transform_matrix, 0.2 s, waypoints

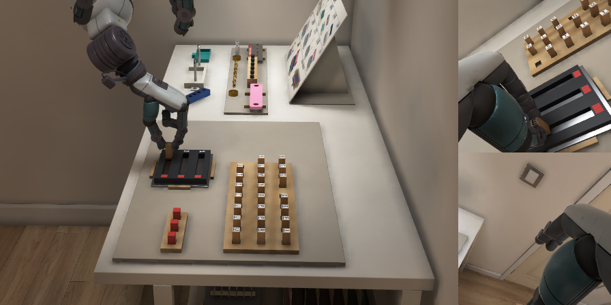R 669 -182 522, 0 0 -100, 100 0 0, 119, tips 21 -14 152, 30 130 154, 6 130 155. L 547 334 74, 0 2 -100, -97 -24 0, 2, tips 21 -42 152, 24 -73 155, 9 -55 79. Camera 984 -1036 768, -19 87 -45, 98 21 -1
right matrix: 0.000 1.000 0.000 0.669 1.000 0.000 0.000 -0.182 0.000 0.000 -1.000 0.522; gripper: 0.119; thumb: 0.021 -0.014 0.152; index: 0.030 0.130 0.154; middle: 0.006 0.130 0.155
left matrix: 0.241 -0.971 0.000 0.547 -0.970 -0.241 0.018 0.334 -0.017 -0.004 -1.000 0.074; gripper: 0.002; thumb: 0.021 -0.042 0.152; index: 0.024 -0.073 0.155; middle: 0.009 -0.055 0.079

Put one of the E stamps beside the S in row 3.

right matrix: 0.000 1.000 0.001 0.669 1.000 0.000 0.000 -0.182 0.000 0.001 -1.000 0.522
left matrix: 0.241 -0.971 0.001 0.547 -0.970 -0.241 0.017 0.334 -0.016 -0.005 -1.000 0.070; gripper: 0.000; thumb: 0.022 -0.050 0.150; index: 0.025 -0.065 0.152; middle: 0.009 -0.055 0.078
